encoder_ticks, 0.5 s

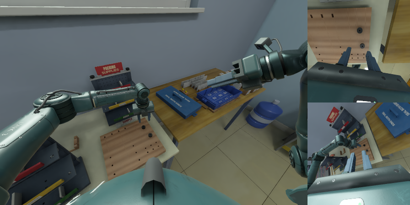R joints 41 45 0 125 86 -98 39, 426 -209 449, 46 61 -64, 35 -79 -50, 20. L joints 76 17 -92 77 79 -81 75, 506 56 152, 0 0 -100, 25 -97 0, 46. Torso joints 496. Base. Head 0 42. Camera 113 0 643, 74 0 -67, 0 -100 0
2518,2556,2047,3475,3028,934,2495,20,2916,2247,1000,2921,2942,1125,2903,46,496,0,0,2048,2047,2526

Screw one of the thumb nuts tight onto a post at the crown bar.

2518,2556,2047,3475,3028,934,2495,20,2838,2183,1019,2707,2901,1189,3099,46,496,0,0,2048,2047,2526
